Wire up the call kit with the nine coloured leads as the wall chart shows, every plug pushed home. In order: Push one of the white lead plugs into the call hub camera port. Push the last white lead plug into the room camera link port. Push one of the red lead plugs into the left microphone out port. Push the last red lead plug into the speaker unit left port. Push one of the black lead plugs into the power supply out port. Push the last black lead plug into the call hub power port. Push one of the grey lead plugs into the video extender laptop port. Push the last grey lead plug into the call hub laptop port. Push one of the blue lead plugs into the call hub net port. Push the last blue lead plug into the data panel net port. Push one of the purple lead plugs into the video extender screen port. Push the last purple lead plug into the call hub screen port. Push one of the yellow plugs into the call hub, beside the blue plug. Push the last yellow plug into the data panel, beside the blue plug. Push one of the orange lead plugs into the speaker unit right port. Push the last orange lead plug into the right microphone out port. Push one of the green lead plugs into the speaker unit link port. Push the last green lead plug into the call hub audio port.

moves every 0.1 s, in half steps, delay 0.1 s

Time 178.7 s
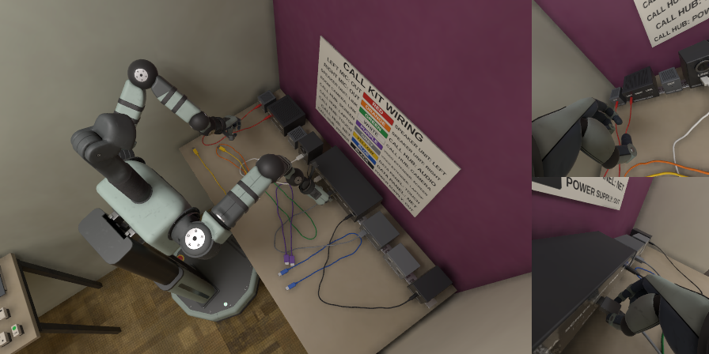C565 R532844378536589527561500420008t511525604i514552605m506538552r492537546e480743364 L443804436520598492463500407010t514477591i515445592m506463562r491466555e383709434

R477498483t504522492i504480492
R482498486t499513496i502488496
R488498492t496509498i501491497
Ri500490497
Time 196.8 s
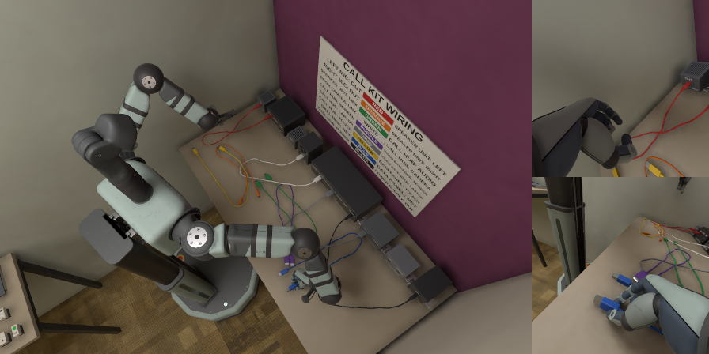C565 R496851291462586466454515588002t512530604i513550605m505538553r492535548e504753308 L424804453518598510547500412010t514477591i515445592m506463562r491466555e390706427

R501432507502504506500
R507412520508510512500
R515398535512516519500t502513496i502487495r500501499
R520394547510522523500t502516494i503484493e483436427
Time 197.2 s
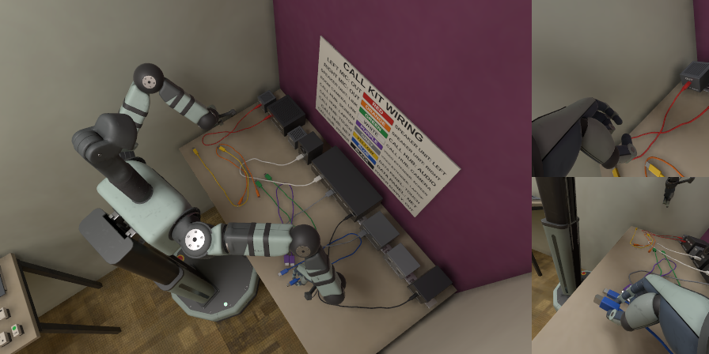C565 R497835295454584472459508591002t512530604i513550605m505538552r491536547e504743307 L424804453518598510547500412010t514477591i515445592m506463562r491466555e390706427

R522398555503526524500t503518493i504481492e478442421
R523396562500528524500t503521491i504480491e473452428
R525396564496528522500t504524489i505478489
R523398565495528521500t504526487i505476487
